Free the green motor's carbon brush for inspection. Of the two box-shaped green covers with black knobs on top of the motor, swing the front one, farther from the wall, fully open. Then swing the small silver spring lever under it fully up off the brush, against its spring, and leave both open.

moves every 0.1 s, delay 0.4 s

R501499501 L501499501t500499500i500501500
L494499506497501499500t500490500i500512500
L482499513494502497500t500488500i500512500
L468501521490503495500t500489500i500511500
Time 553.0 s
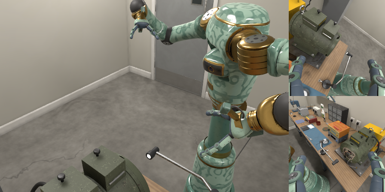C531 R502572472514544411402490480083t500451596i500549597e532594543 L533584348435561545528464589083t500550596i500451597e618557357

R501500501 L457503527487504493500t500492499i500510499
L451507531486505493500t500494500i500509500
L450511531486505493500t500495500i500504500
L451515530488504494500t500495500i500504500
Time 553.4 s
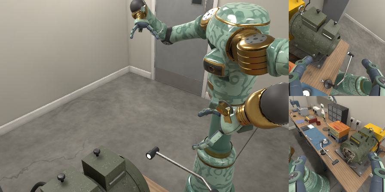C531 R502572472514544411402490480083t500451596i500549597e532593543 L527584352438566542528469591067t500539597i500462597e615555355

L453519528489503495500t500496500i500515498
L455525527490503496500t500500499i500502500
L456530525491502496500t500499500e437540507
L459535523492502497500
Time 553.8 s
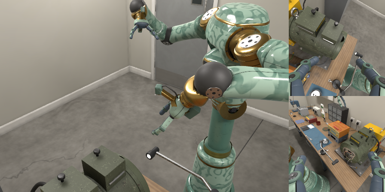C531 R502572472514544411402490480083t500450596i500549597e532594543 L506588364448580532533484593051t500532597i500470597e595556347

L462539522493502497500
L468541518495502498500
L474539514497501499500
L481532509
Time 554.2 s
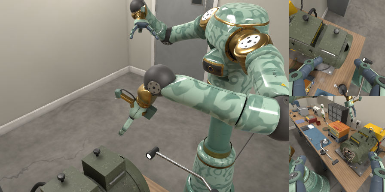C531 R502572472514544411402490480083t500450596i500549597e532594543 L487600375455586522536495593045t500530596i500474597e568573346

L488523506499500500500
L494514503
L499505501
hold
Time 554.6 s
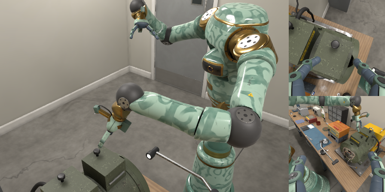C531 R502572472514544411402490480083t500450596i500549597e532594543 L473617382458589518538499593046t500529596i500472597e552584353

hold
hold
L501499501
L500501501t500495500i500505500
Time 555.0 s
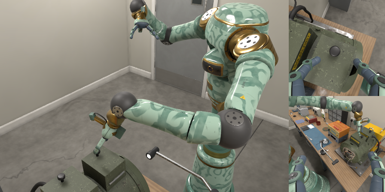C531 R502572472514544411402490480083t500450596i500549597e532594543 L470622383458589517538500593046t500529596i500472597e549587356

L496507500
L493513500t500495500i500505500
L493515502t500495500i500505500
L494514502t500495500i500505500
L496510502t500495500i500505500
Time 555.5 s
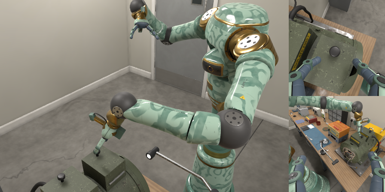C531 R502572472514544411402490480083t500450596i500549597e532594543 L470623383458589517538500593042t500526596i500474597e549587356

L499506502t500495500i500505500
Lt500495500i500505500
L501500500t500495500i500505500
Lt500495500i500506500
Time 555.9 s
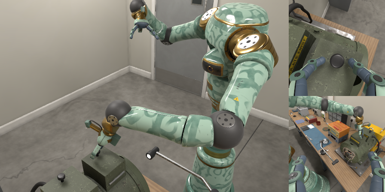C531 R502572472514544411402490480083t500450596i500549597e532594543 L466629384458589517538500593030t500520597i500480597e546590358

Lt500495500i500506500
L501499501t500495500i500506500
Lt500500499i500506500
L502498499501500500500t500501500i500506500
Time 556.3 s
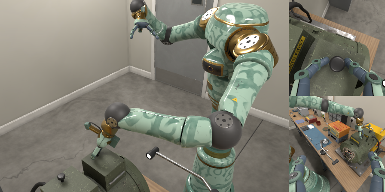C531 R502572472514544411402490480083t500450596i500549597e532594543 L466631384458589517538500593018t500514596i500485597e545590359

L503496498502500501500t500497499i500503499
L506493497504500502500t500489497i500510495
L509489495506500503500t500484493i500515491
L512486492508501504500i500517490
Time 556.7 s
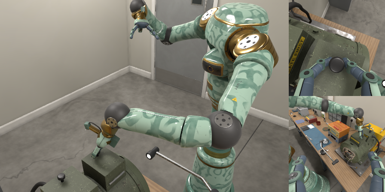C531 R502572472514544411402490480083t500450596i500549597e532594543 L466631384458589517538500593010t500511597i500490597e545591359

L514485489510502504500t500491496i500513494
L519485485512503505500t500494498i500511495
L523487482514504506500t500492497i500513494
L526490479514505506500t500490496i500516492
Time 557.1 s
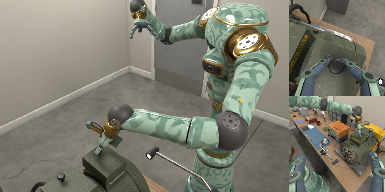C531 R502572472514544411402490480083t500450596i500549597e532594543 L468627382455586524538494592004t500508596i500493596e548590357

L527494478514507506500t500488494i500518490
L528500478513508506500t500487493i500520488
L527505478512509507500t500486492i500522486
L526510479509510507500
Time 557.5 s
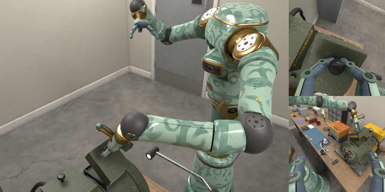C531 R502572472514544411402490480083t500450596i500549597e532594543 L475621376450576541543481588004t500508596i500493596e559586351

L524514481507511507500
L520517484505511506500t500487493i500521487
L516518488503509505500
L513518493500508503500
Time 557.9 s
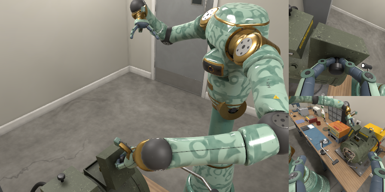C531 R502572472514544411402490480083t500450596i500549597e532594543 L485621368449564558554471579003t500507595i500493596e570583347

L510517496499508502500
L507514499498507501500
L505510501497505500500
L503507502497503499500
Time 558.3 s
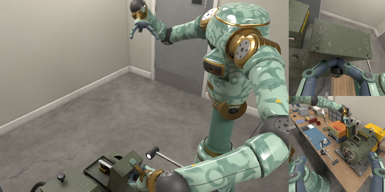C531 R502572471514544411402490480083t500450596i500549597e532594543 L494628359454554570568471567000t500505594i500496595e572586348

L502505503497502498500
hold
L502503503499501499500
hold
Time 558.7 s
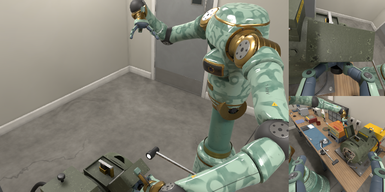C531 R502572471514544411402490480083t500450596i500549597e532594543 L497633357459556572574474562000t500505594i500496595e571589349

hold
L503501502i500518489
L504498500t500495498i500511494
L505496498t500504501i500498499
L506493495t500511502i500490501
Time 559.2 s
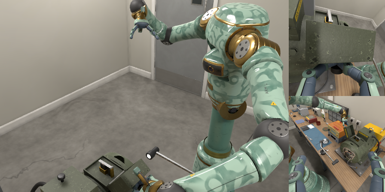C531 R502572472514544411402490480083t500450596i500549597e532594543 L497633357460558571574475562000t500505594i500496595e570589349

L511487489499500500500t500512503i500488502
L514481483497500500500
L509478485494499500500i500495501
L500476494491498499500
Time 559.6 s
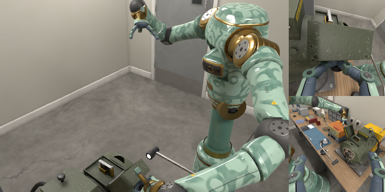C531 R502572472514544411402490480083t500450596i500549597e532594543 L497632356461558571574475562000t500506594i500496594e571588349

L488470509489497499500
L477466524487496499500
L468476535485496499500
L463492541483496499500
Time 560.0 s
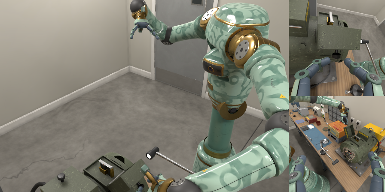C531 R502572472514544411402490480083t500450596i500549597e532594543 L501624350460563567574478564019t500516597i500486596e574582346

L462507542482496499500
L464516540482495499500
L469522534482495499500
L476524528484496499500
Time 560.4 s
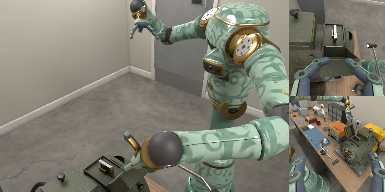C531 R502572472514544411402490480083t500450596i500549597e532594543 L490614360458575551570491571020t500516597i500485597e572578346

L485520520488497500500
L492514512492498500500
L497507505495499500500
L500502501498499500500
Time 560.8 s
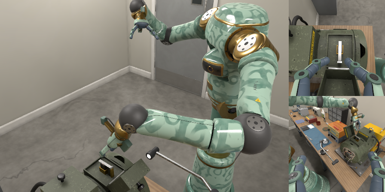C531 R502572472514544411402490480083t500450596i500549597e532594543 L475622376457586527566509575020t500516597i500485597e558587352

hold
hold
hold
hold
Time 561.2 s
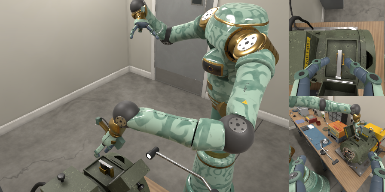C531 R502572472514544411402490480083t500450596i500549597e532594543 L471627380456589517564517575020t500516597i500485597e551591356

L502499501
L503499501
hold
L502499500
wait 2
L495505505t500494500i500505500
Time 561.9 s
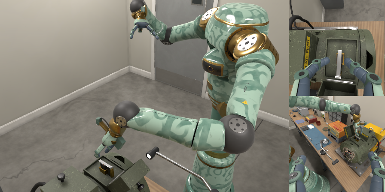C531 R502572472514544411402490480083t500450596i500549597e532594543 L471627380457589516563517575020t500516597i500485597e551591356

L489511509
L488515510t500494500i500505500
L491516508t500494500i500505500
L495516505t500494500i500505500
L499514502t500494500i500505500
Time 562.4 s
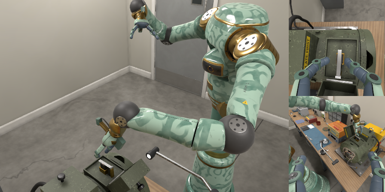C531 R502572472514544411402490480083t500450596i500549597e532594543 L471628380456589516563517576018t500515597i500486597e551591357

L502510500t500495500i500505500
L505507498i500505500
L506503496t500495497i500508496
L506500496t500492496i500511495
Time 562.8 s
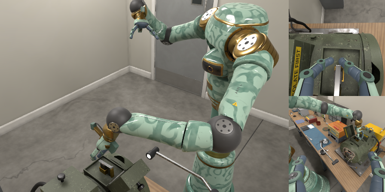C531 R502572472514544411402490480083t500450596i500549597e532594543 L466635384457589516563517576004t500507597i500492597e546595361

L505497497t500494497i500507496
L504495498i500506497
L503492499t500490495i500512494
L503489499t500482488i500523484
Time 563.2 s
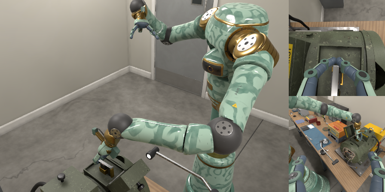C531 R502572472514544411402490480083t500450596i500549597e532594543 L467638383457589516563517575000t500503597i500495597e547596361

L504485498t500474480i500531471
L506482497t500472475i500532464
L508482495t500472474i500532463
L510483493i500532464
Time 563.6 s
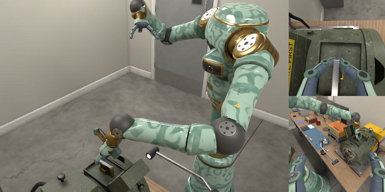C531 R502572472514544411402490480083t500451596i500549597e532594543 L468637382457589516563517575000t500504597i500496597e549595360

L512485492t500476481i500527476
L513487492t500482489i500520487
L513490491t500484490i500517489
L512494491t500482489i500519487
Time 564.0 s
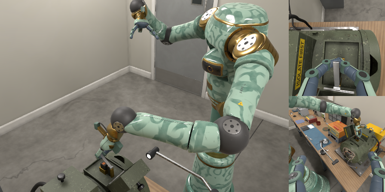C531 R502572472514544411402490480083t500450596i500549597e532593543 L470631381456588516563517576000t500503597i500499594e550593357

L508496495t500479486i500523482
Lt500477483i500526478
Lt500475480i500529474
Lt500473477i500530470
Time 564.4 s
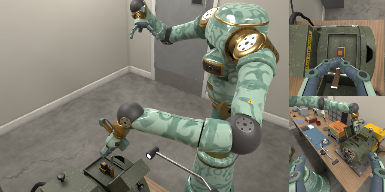C531 R502572472514544411402490480083t500450596i500549597e532594543 L474626377456589516563517576000t500503597i500498595e555589354

Lt500471474i500532465
Lt500474477i500529470
L501496501t500479483i500525477
L500490502t500503501i500502500
L500480504t500534504i500463507
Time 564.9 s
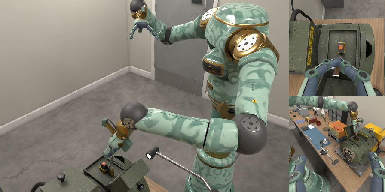C531 R502572472514544411402490480083t500450596i500549597e532594543 L476625376457589516563517576000t500503597i500499594e556588353

L502471504t500547499i500449502
L506462502t500539497
L510456501t500521495
L512457500t500506498i500491497
L512462498
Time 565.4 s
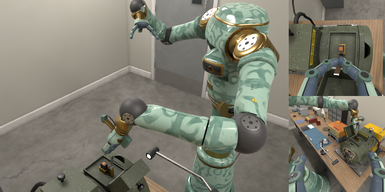C531 R502572472514544411402490480083t500450596i500549597e532594543 L476621376456588516563517575006t500511600i500495598e556587352

L510471498
L507481499i500501500
L504489500
Lt500499500i500501500
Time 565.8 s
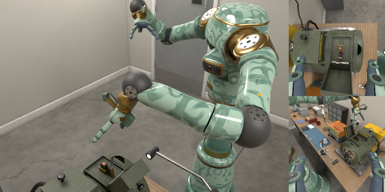C531 R502572472514544411402490480083t500450596i500549597e532594543 L479604377456589516563517576083t500551596i500450597e556581351

hold
hold
hold
hold
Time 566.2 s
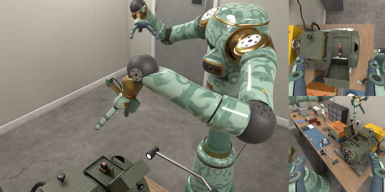C531 R502572472514544411402490480083t500450596i500549597e532594543 L481595376457589516563517575083t500551597i500450597e557578350

hold
hold
hold
hold
